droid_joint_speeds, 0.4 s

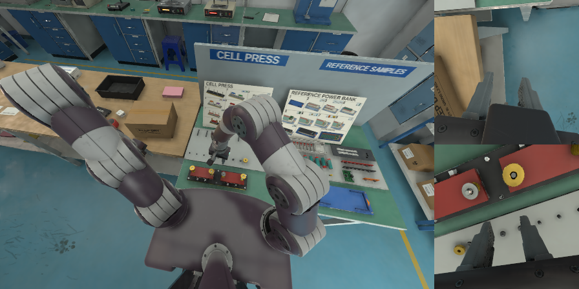R joints -40 32 25 100 1 23 49, 345 58 935, 0 1 -100, 17 99 1, 39. L joints 54 34 -8 138 -146 -19 -11, 269 411 989, 15 -10 -98, -96 23 -17, 39. Torso joints 778. Base. Camera 9 14 1639, 52 9 -85, 16 -99 0

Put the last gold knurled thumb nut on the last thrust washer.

[0.44, 0.05, 0.10, 0.03, 0.00, -0.18, -2.25, 0.58, 0.00, 0.00, 0.00, 0.00, 0.00, 0.00, 0.00, 0.58, 0.000, 0.000, 0.000, 0.000]
